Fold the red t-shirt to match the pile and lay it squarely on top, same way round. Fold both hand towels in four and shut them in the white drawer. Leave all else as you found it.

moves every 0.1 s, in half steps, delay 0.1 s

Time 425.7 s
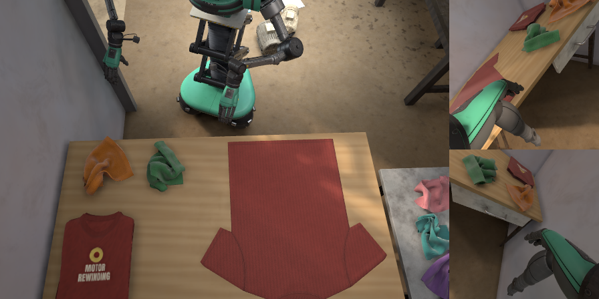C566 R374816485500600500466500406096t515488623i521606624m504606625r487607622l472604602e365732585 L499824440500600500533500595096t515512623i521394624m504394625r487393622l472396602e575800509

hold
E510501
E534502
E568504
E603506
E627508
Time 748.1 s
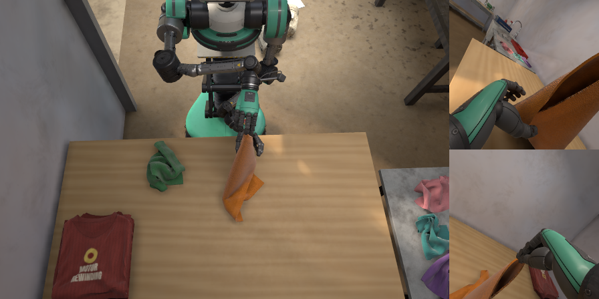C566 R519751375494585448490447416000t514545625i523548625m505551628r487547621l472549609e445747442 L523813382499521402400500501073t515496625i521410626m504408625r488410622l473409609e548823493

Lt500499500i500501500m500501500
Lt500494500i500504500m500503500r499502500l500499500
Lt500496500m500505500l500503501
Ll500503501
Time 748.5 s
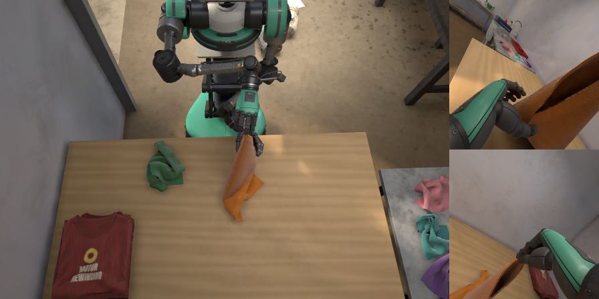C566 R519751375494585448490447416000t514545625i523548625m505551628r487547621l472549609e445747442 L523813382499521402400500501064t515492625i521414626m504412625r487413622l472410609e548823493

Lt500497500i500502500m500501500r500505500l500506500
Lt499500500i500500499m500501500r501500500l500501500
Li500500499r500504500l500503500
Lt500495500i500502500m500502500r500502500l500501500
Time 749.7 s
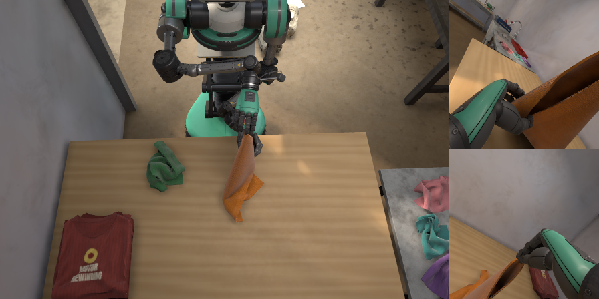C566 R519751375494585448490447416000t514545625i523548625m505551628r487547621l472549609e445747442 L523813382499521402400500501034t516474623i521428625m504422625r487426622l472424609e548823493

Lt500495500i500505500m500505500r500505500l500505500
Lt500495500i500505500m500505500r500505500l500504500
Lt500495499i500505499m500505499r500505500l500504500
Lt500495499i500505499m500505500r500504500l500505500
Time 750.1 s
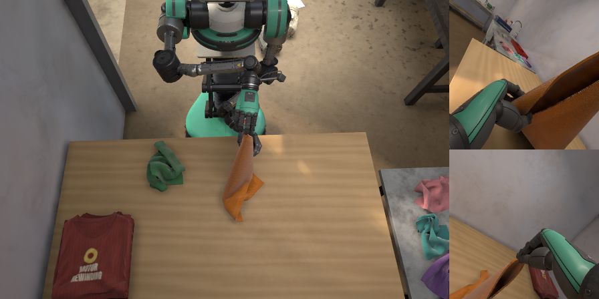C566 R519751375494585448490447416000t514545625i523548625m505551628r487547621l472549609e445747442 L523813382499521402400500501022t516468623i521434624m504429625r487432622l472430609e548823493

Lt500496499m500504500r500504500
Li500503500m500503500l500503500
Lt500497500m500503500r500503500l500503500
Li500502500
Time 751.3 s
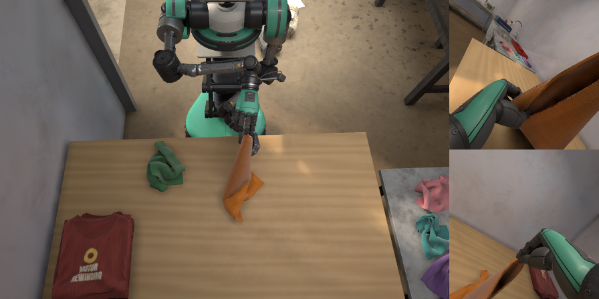C566 R519751375494585448490447416000t514545625i523548625m505551628r487547621l472549609e445747442 L523813382499521402400500501004t516460622i521442624m504440625r487443622l472441609e548823493

Lt500496499i500504499r500501500l500501500
Li500504499m500501500r500502500l500502500
Lt500495499m500502500
hold
Li499505499r500501500l500501500
L502498500t500494498m500501499r500501500l500501500
R496494500 L506492500502504496500i500506498l500502500
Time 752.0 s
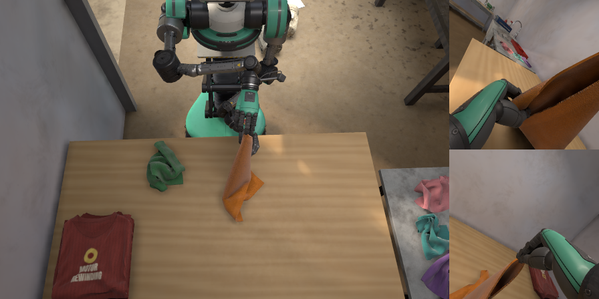C566 R519751375494585448490447416000t514545625i523548625m505551628r487547621l472549609e445747442 L523813382499521402400500501002t516460623i521443625m504442624r487446622l472444609e548823493

R490488500500498500500 L514484498504510492500m500501500r500501500
R482482498 L522476496506514486500m500501500e542502499
R478480498500498500500 L528470495508518482500e558498491
R478478498500498500500 L528464495510520480500e562496491
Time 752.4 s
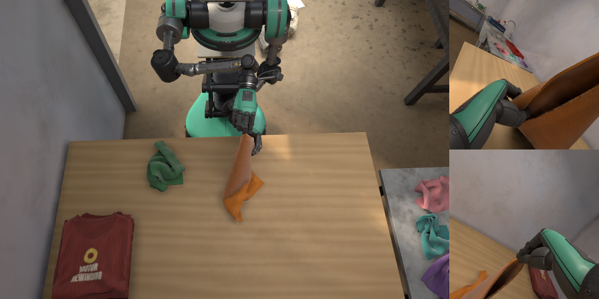C566 R516748375494585448491447415000t514545625i523548625m505551628r487547621l472549609e443746442 L527810381492525404401508510002t516460623i521443625m504443624r487447622l472445609e556824493

R478480498500498500500 L528464495510520480500
R478482498502496500500 L528462495508520480500
R478482498 L528462495508520480500
R478482498500498500500 L526460495508520480500
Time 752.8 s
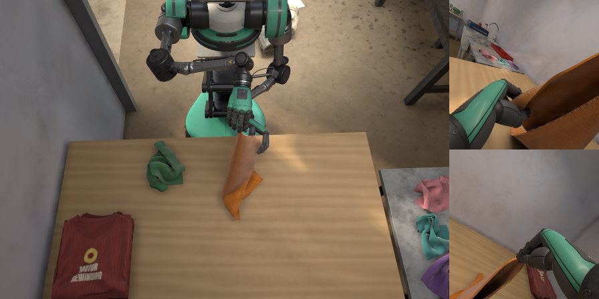C566 R512744374496586448492448415000t514545625i523548625m505551628r487547621l472549609e439745442 L532803380483534407405520524001t516460623i521443625m504443624r487447622l472445609e566823492

R480484498500498500500 L526460495508518480500
R478484498500498500500 L526460495508518480500
R478484498500496500500 L526460495510520480500
R480484498 L524458495510520480500e552476483
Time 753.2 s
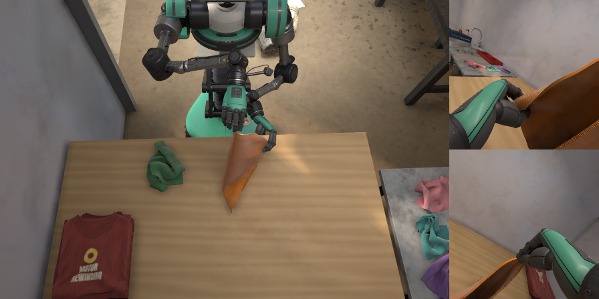C566 R508741373496585448494448415000t514545625i523548625m505551628r487547621l472549609e435745443 L537796379477542412413530538001t516460623i521443625m504443624r487447622l472445609e575820491

R480486498502498500500 L524456495510520480500e552472481
R482488500502498500500 L524458495508520480500e550470481
R482488498 L524456495508520480500e548468481
R482488498500496500500 L522456492508520480500
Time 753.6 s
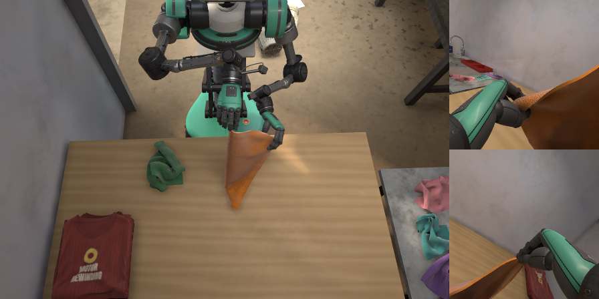C566 R504739373497586449495449414000t514545625i523548625m505551628r487547621l472549609e432744443 L542788378472552419423539551001t516460623i521443625m504443624r487447622l472445609e585814487

R482488498 L520454492510520482500
R482492500 L520454492510520480500
R484492500500498500500 L520452494510520480500
R484490498500496500500 L520452494508518480500
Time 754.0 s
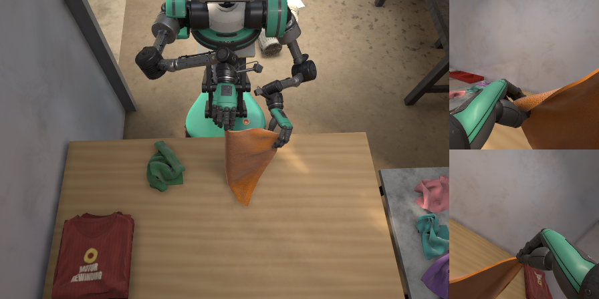C566 R501737372498586449497449414000t514545625i523548625m505551628r487547621l472549609e429744444 L546779376469561427437544564001t516460623i521443625m504443624r487447622l472445609e593806482

R484490498 L520452492508518480500
R484492498502498500500 L518452492510520480500
R488496500502498500500 L518452492510520480500e533448477
R488496498 L516452492510520482500e529448477
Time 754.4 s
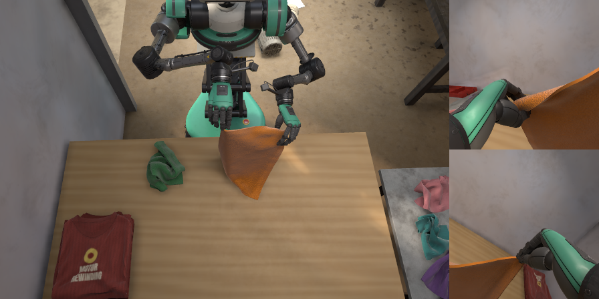C566 R498736372499586450499450414000t514545625i523548625m505551628r487547621l472549609e427744445 L550770375469570436452547574001t516460623i521443625m504443624r487447622l472445609e599797478

R488494500500496500500 L516450492508520480500e523448476
R488494498 L514448492508520480500
R488494498500496500500 L514448492508518480500
R490498498 L512450492510518482500
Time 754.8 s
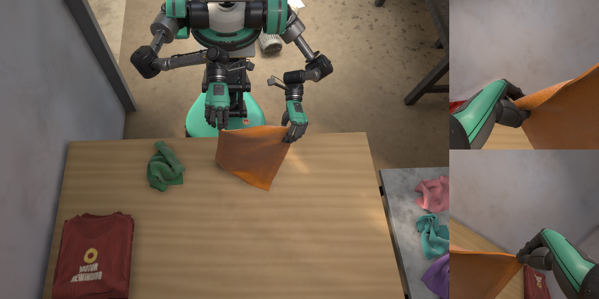C566 R496735371500586449501449414000t514545625i523548625m505551628r487547621l472549609e424744445 L553760374471578445469547583001t516460623i521443625m504443624r487447622l472445609e603787473

R492498500500498500500 L512450492510518482500
R494498500 L510458494508516484500
R496498500502498500500 L506468496504512488500
hold
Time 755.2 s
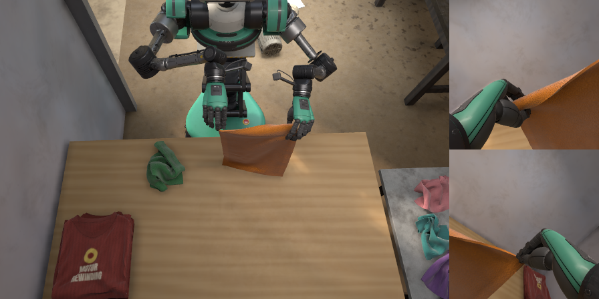C566 R494735371501587450502450413000t514545625i523548625m505551628r487547621l472549609e423745445 L555752372474584452483544588001t516460623i521444625m504443624r487447622l472445609e603780468

L500494500
hold
hold
hold
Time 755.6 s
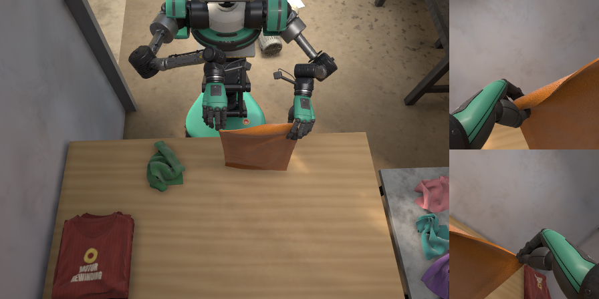C566 R494735371501587450502450413000t514545625i523548625m505551628r487547621l472549609e423745445 L555752372474584453484545588001t516460623i521444625m504443624r487447622l472445609e603779467

hold
hold
hold
hold
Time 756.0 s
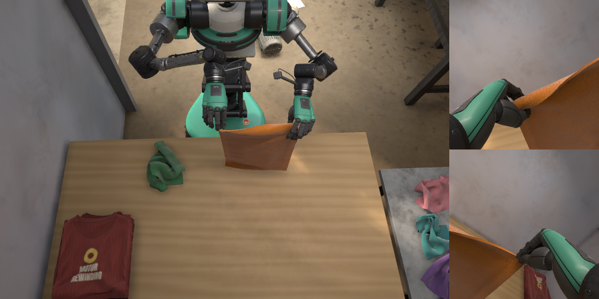C566 R494735371501587450502450413000t514545625i523548625m505551628r487547621l472549609e423745445 L555752372474584452484545588001t516460623i521444625m504443624r487447622l472445609e603779467

hold
hold
hold
hold
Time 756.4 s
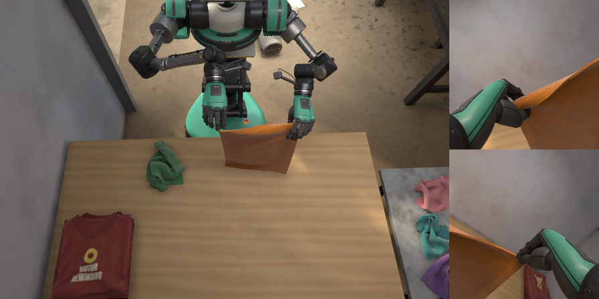C566 R494735371501587450502450413000t514545625i523548625m505551628r487547621l472549609e423745445 L555752372474584452484545588001t516460623i521444625m504443624r487447622l472445609e603779467

hold
hold
hold
hold
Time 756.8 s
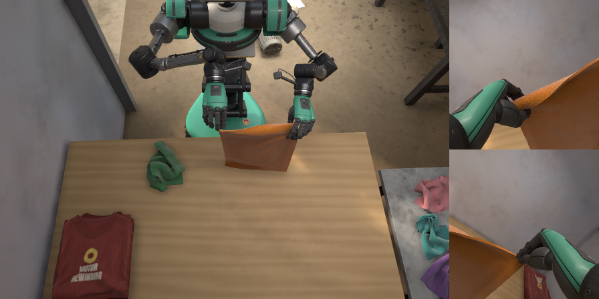C566 R494735371501587450502450413000t514545625i523548625m505551628r487547621l472549609e423745445 L555752372474584452484545588001t516460623i521444625m504443624r487447622l472445609e603779467

hold
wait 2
R500508500 L502510500
R502520498498500500500e492506502 L502524498
R504536494 L504540494
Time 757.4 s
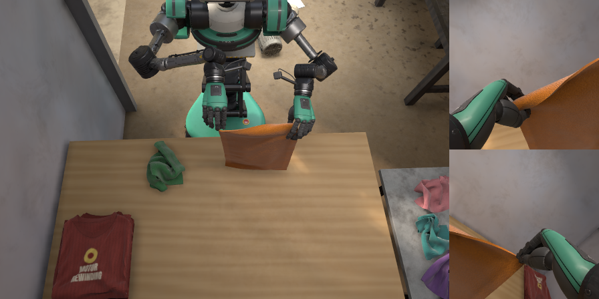C566 R494736371501587450502450413000t514545625i523548625m505551628r487547621l472549609e423745446 L555753372474584453484545588001t516460623i521444625m504443624r487447622l472445609e603780468

R504544488 L504550490
R502548478498500500500 L504552480
R503546468 L505548468498500502500
R503544460498500498500 L503542460496498502500
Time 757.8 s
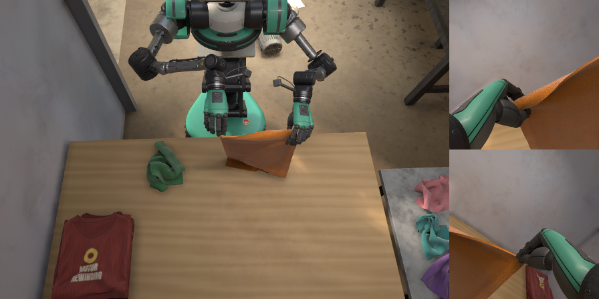C566 R495744368501586449502449414000t514545625i523548625m505551628r487547621l472549609e422750445 L556762369474584452484545588001t516460623i521444625m504443624r487447622l472445609e603785471

R505540456498500498500 L503540456
R505538456496500500500 L503538456
R505538456 L503538456498500500500
R503540456e512512496 L505538458496500500500
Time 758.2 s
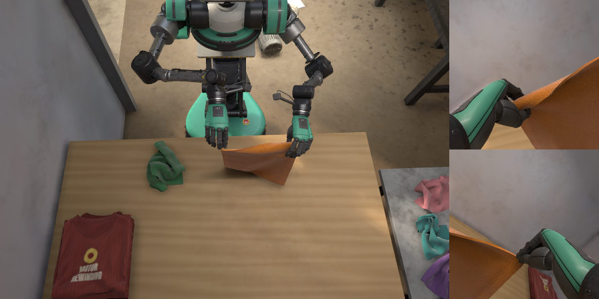C566 R496753359501585448502448415000t514545625i523548625m505551628r487547621l472549609e425754444 L557771361474583451483546587001t516460623i521443625m504443624r487447622l472445609e600787469

R503540458498500500500e512510496 L503540458496498500500
R503538458496500500500 L503540458496498500500
R503538458496500498500 L501540458496498500500
R501540456496500498500 L503540456496498500500
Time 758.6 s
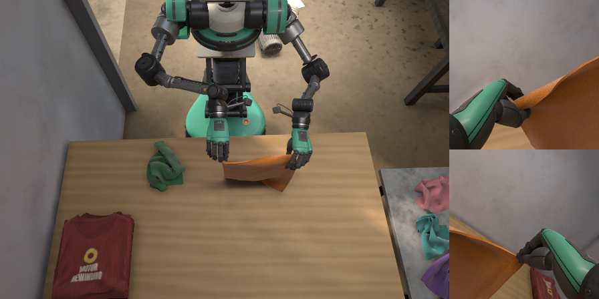C566 R497761351501584446502446416000t514545625i523548625m505551628r487547621l472549609e428756444 L557779352474582449482548586001t516460623i521443625m504443624r487447622l472445609e596789468

R503540458 L503540456496498500500
R503540458496500500500 L503538456496498500500e482500488
R503538458 L503538458496498500500
R503540456496500500500 L503538458496498500500
